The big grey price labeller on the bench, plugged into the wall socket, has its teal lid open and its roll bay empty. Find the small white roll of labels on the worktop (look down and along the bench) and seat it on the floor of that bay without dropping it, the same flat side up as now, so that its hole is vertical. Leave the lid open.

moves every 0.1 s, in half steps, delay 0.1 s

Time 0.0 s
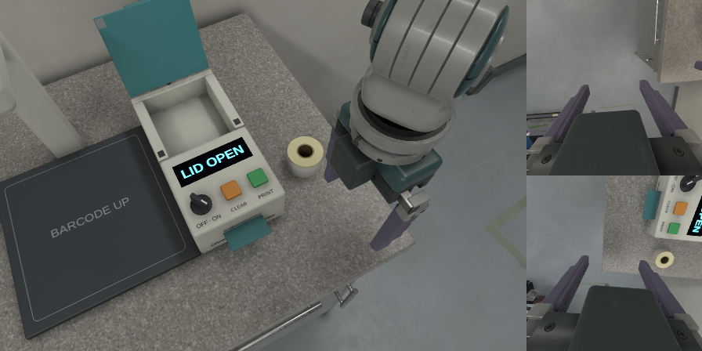C561 R524597292500600500453500588080e557541336 L552574238500600500453500588080e578519189

hold
R499504513499504503500
R497508534499510507500
R496510554499516513500
R493512563497522519500
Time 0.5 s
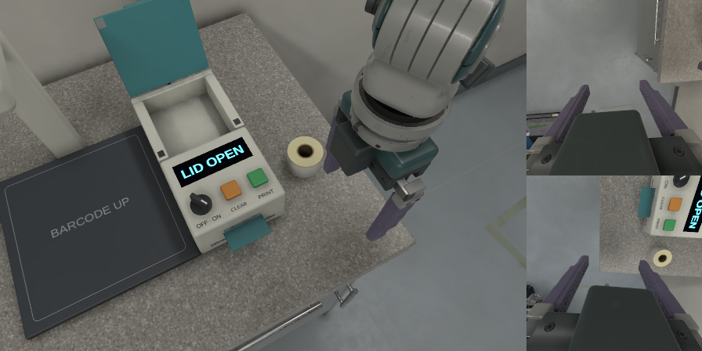C561 R524598296497600499457499590080e559540339 L552574238500600500453500588080e578519189

R492514566496526521500
R493514563496528521500
R495512561496528521500
R493512557498526520500
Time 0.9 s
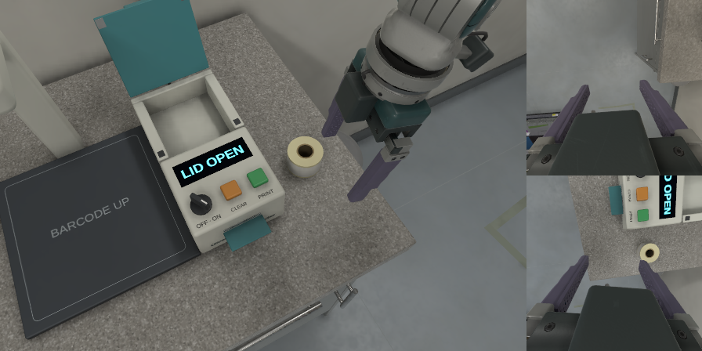C561 R523601310482598498476497597080e570534349 L552574238500600500453500588080e578519189

R494512559498526520500
R495512561498528520500
R494512565498528522500
R493512568496528523500
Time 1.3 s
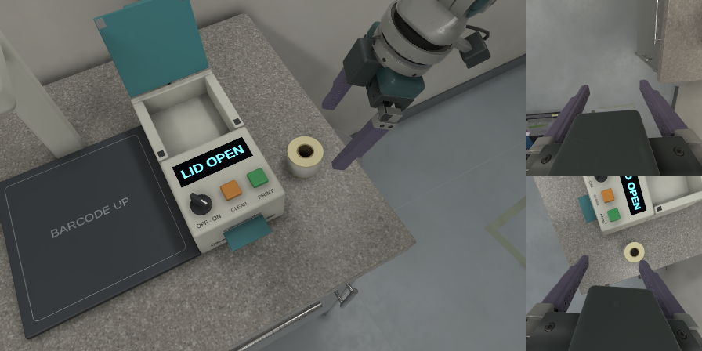C561 R521604322467594501495497600080e583531352 L552574238500600500453500588080e578519189

R494512565497522519500
R496512560498518516500
R498508542500512511500
hold
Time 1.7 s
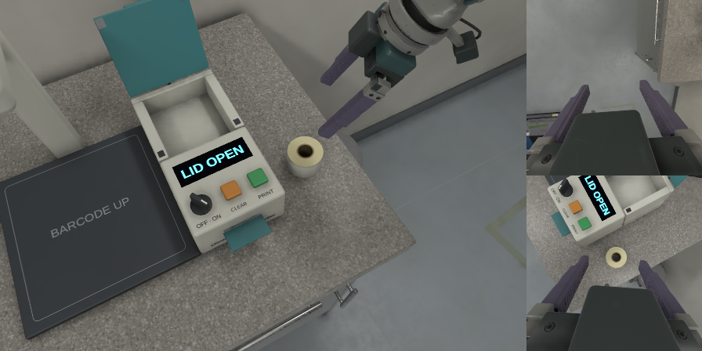C561 R520606335456589505511500599080e593530352 L552574238500600500453500588080e578519189

R499500503500502500500
R500500500
hold
R500502500 L500502500
R499510498e500510500 L500510500e500510500
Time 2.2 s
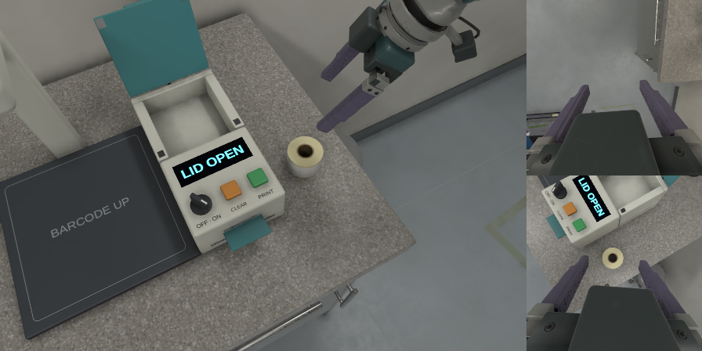C561 R520606336455589506512500599080e594530351 L552574238500600500453500588080e578519189

R499522498e500524500 L500522500e500524500
R500536500e500536500 L500536500e500536500
R500548500e499546498 L500548500e502544499
R500554500e498548496 L500554500e502548499
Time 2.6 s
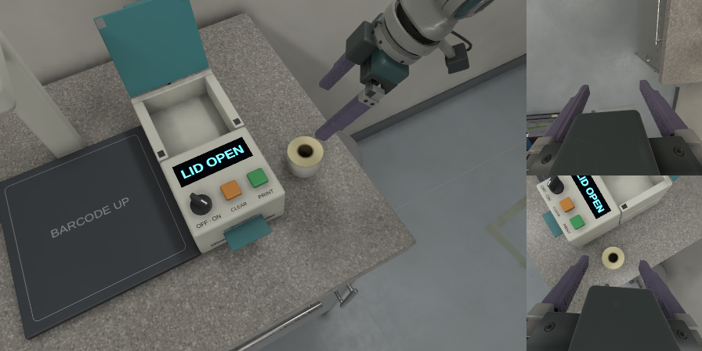C561 R520612336455589506512500599080e594534351 L552580238500600500453500588080e578524189

R500550500e499546498 L500550500e502546499
R500544500e500544500 L500544500e500544500
R500542500e502544499 L500542500e500544500
R500542500e500544500 L500542500e500544500
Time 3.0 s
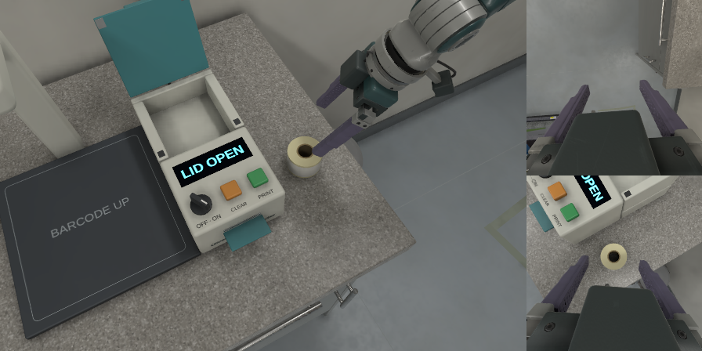C561 R520622336455589506512500599080e594544351 L552591238500600500453500588080e578534190

R500542500e500542500 L500542500e500542500
R500540500e501540502 L500540500e500540500
R500538500e501540502 L500538500e500540500
R500532500e502538504 L500532500e497538499
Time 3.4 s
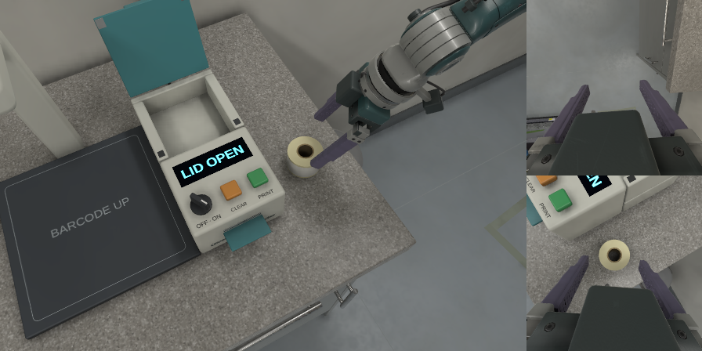C561 R520631336455589506512500599080e594553351 L552599238500600500453500588080e578543189

R500518500e502524504 L500518500e497524499
Re501508502
hold
L500502500
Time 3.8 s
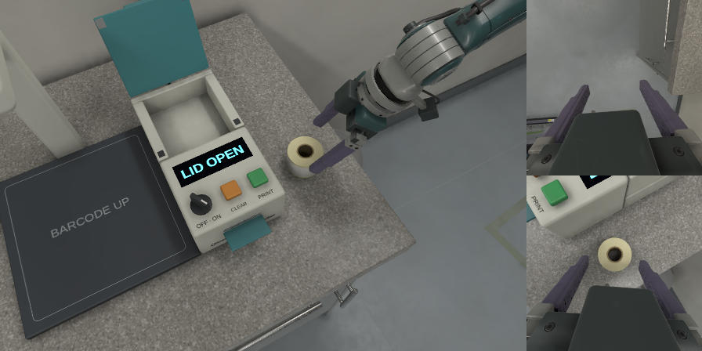C561 R520634336455589506512500599080e594558351 L552602238500600500453500588080e578548189

hold
hold
R490522502
R482542503
R477548503
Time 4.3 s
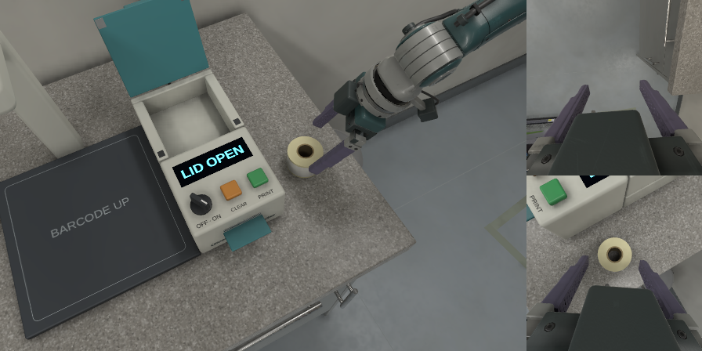C561 R519636336455589506512500599080e593559351 L552603238500600500453500588080e578548189

R482542503501500502493
R486530503
R493518503500500500500
hold
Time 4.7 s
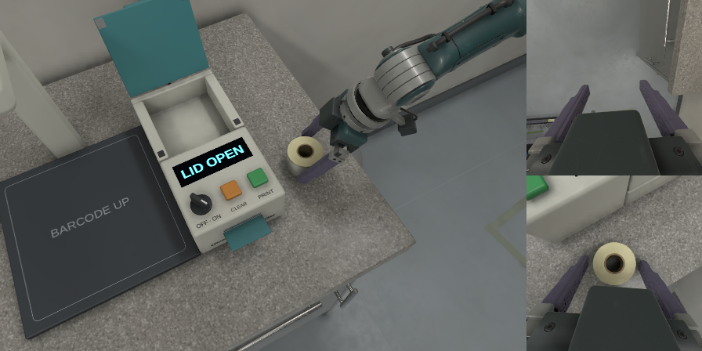C561 R515645337455589506512500599080e589564348 L552603238500600500453500588080e578548189

R500502500500500500493
hold
R500500500500500500493
hold
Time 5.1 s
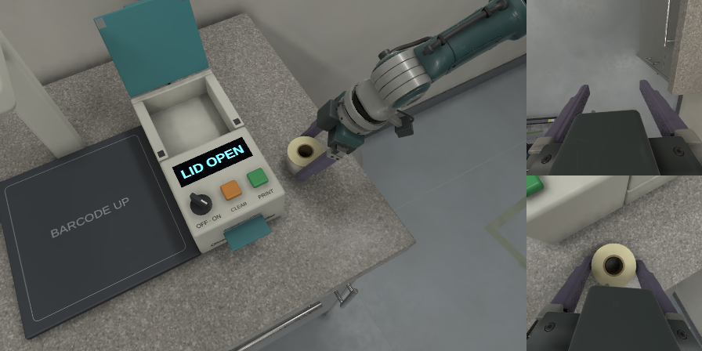C561 R515646337455589506512500599067e588564347 L552603238500600500453500588080e578548189

R500500500500500500493
hold
R500500500500500500493
R500500500500500500504
hold
R500496500
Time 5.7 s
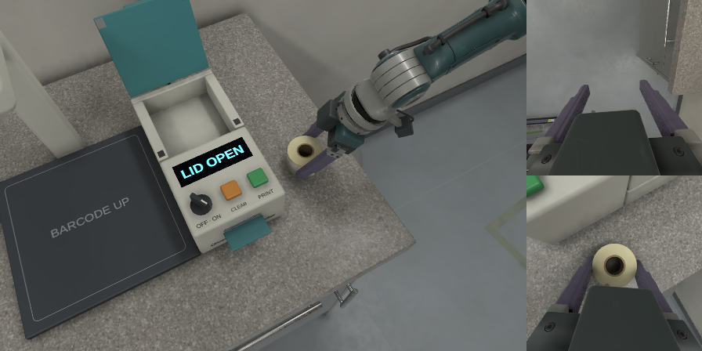C561 R515646337455589506512500599059e588564347 L552603238500600500453500588080e578548189

R498474501
R494448500
R484420504
R473404507500502500500
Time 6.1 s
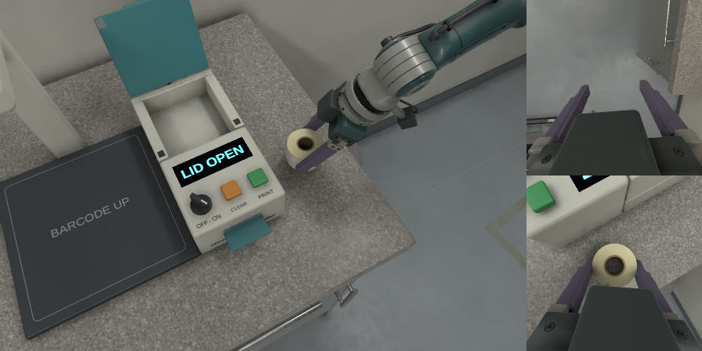C561 R514638337455589506513500599059e589562350 L552603238500600500453500588080e578548189

R453404511500504500500
R434414514500504500500
R414432518500504500500e421474519
R402454521500504500500e409476511
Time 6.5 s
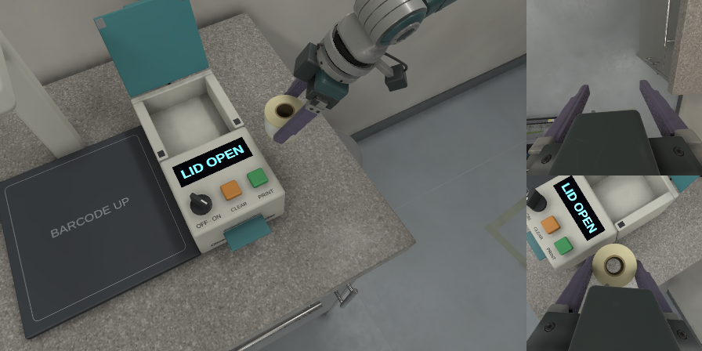C561 R503619340455589507515500599059e582555356 L552603238500600500453500588080e578548189

R394474522500504500500
R392488522500504500500
R403500522
R414510522501504502500
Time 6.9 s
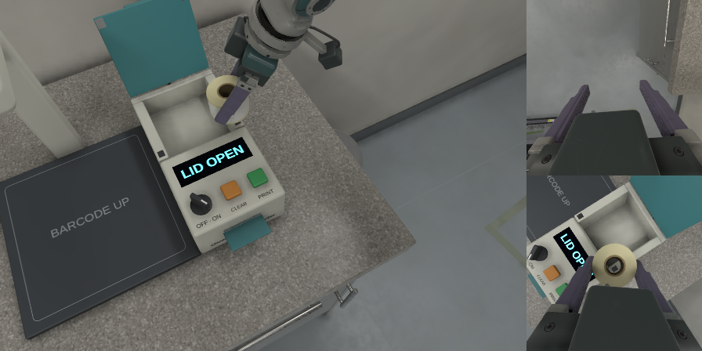C561 R482615344456590508518500598059e562550356 L552603238500600500453500588080e578548189

R428518519
R439522514
R455524507
R477516501
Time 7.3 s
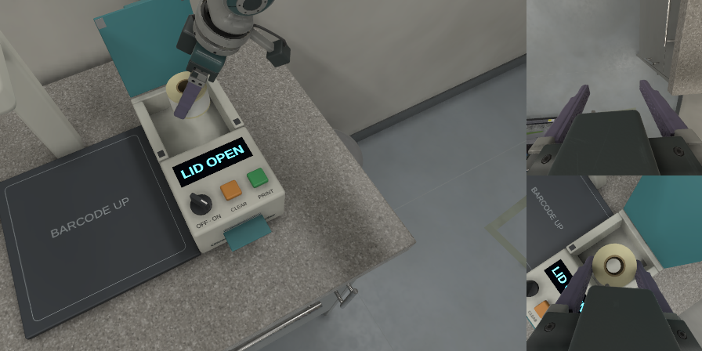C561 R467618348456589509520500598059e549551348 L552603238500600500453500588080e578548189

hold
hold
hold
hold
R499524498
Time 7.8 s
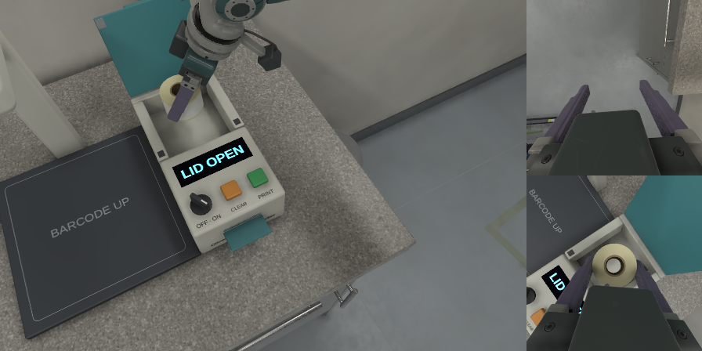C561 R466619348456589509519500598059e546553345 L552603238500600500453500588080e578548189

R502548499
R502562499
R500562500
R500550500
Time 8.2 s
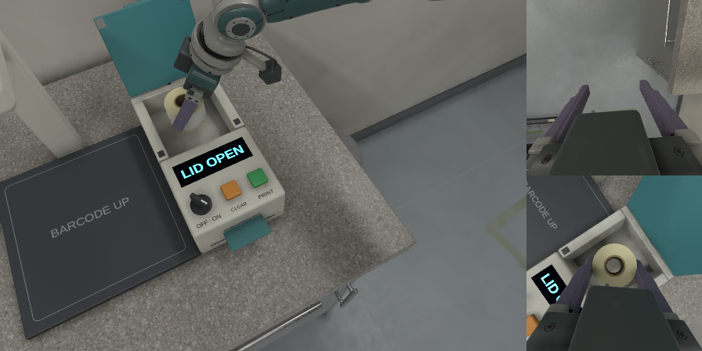C561 R466628348456589509519500598059e545557341 L552603238500600500453500588080e578548189

R500536500
R500520500
R500512500
R501508502
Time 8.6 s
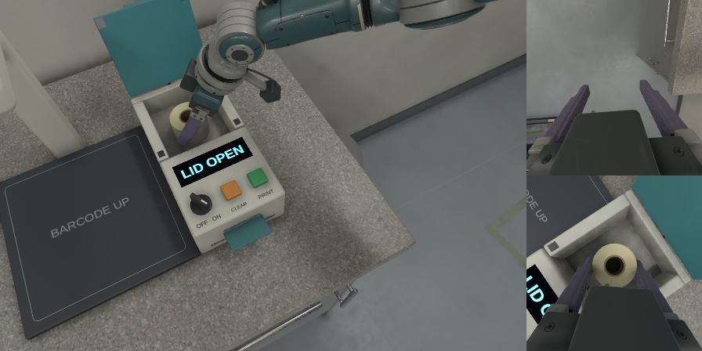C561 R466636348455589509519500598060e543560336 L552603238500600500453500588080e578548189

hold
hold
R504508498500500500511
hold
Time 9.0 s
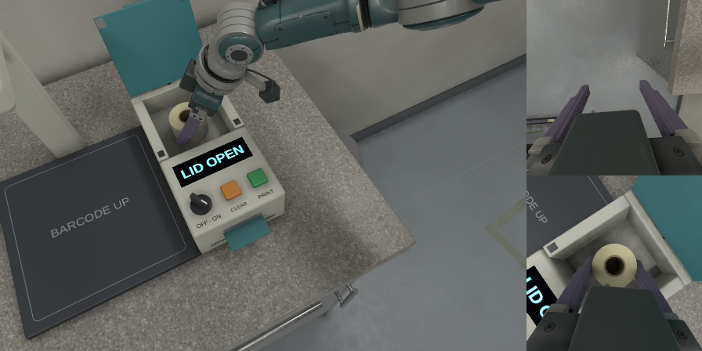C561 R465636348455589508519500598059e542560335 L552603238500600500453500588080e578548189

hold
R500502500
R501494502
R506478500
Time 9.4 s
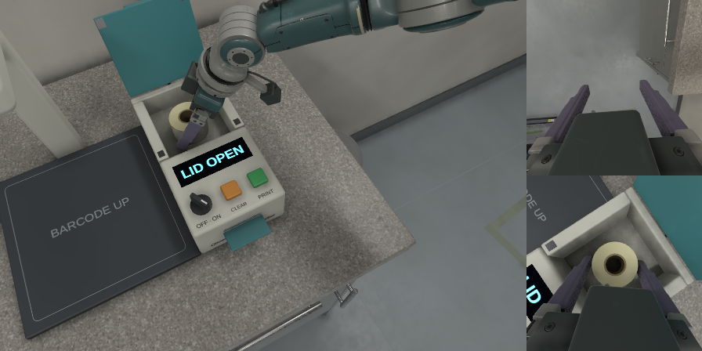C561 R466637348455589508519500598071e542560335 L552603238500600500453500588080e578548189

R513456499
R519432499500502500500
R526416496500502500509e535448570
R530408494e529434566
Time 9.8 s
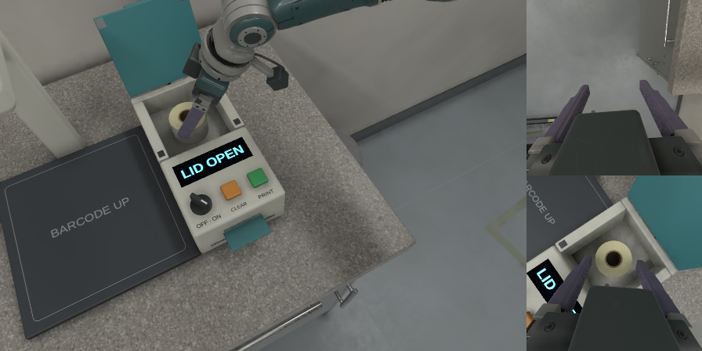C561 R469626348455589509520500598071e548557343 L552603238500600500453500588080e578548189

R530408494e525432555
R526420494
R519438492499498498500
R509464496
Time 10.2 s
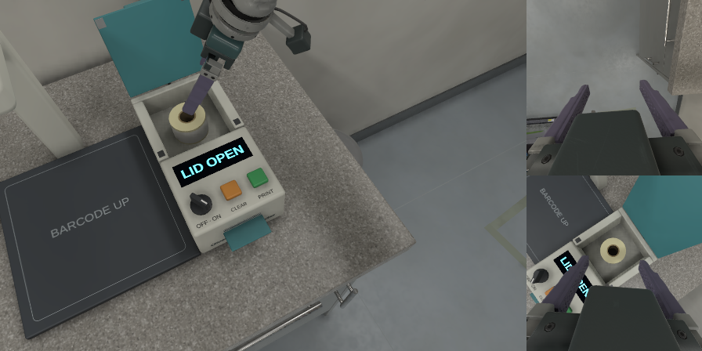C561 R475608347455589509520500598080e553544355 L552603238500600500453500588080e578548189

hold
hold
hold
hold
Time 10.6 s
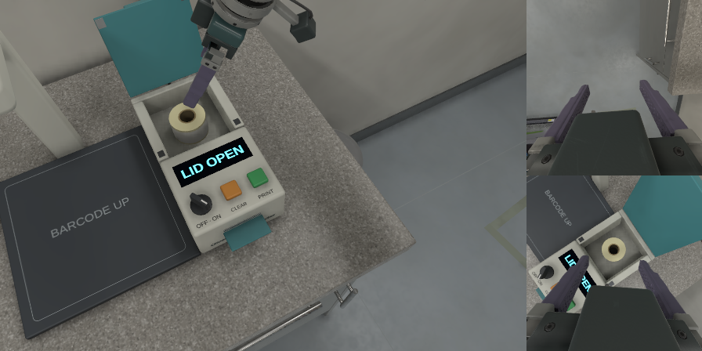C561 R475605346456589509519500598080e554542356 L552603238500600500453500588080e578548189

hold
hold
hold
hold
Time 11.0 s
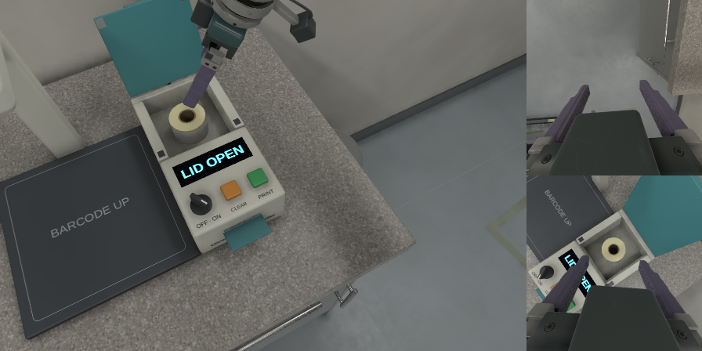C561 R475605346456589509519500598080e554542356 L552603238500600500453500588080e578548189

hold
hold
hold
hold
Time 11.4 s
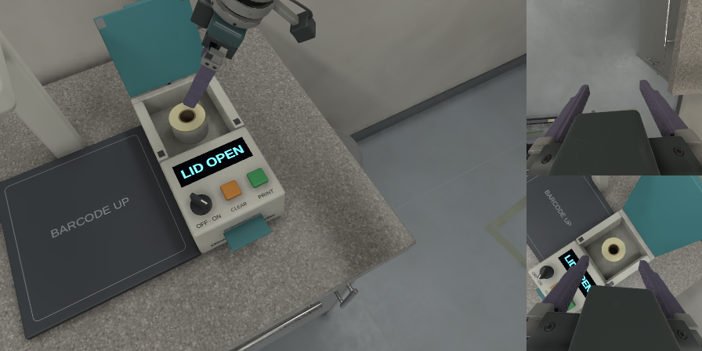C561 R475605346456589509519500598080e554542356 L552603238500600500453500588080e578548189

done
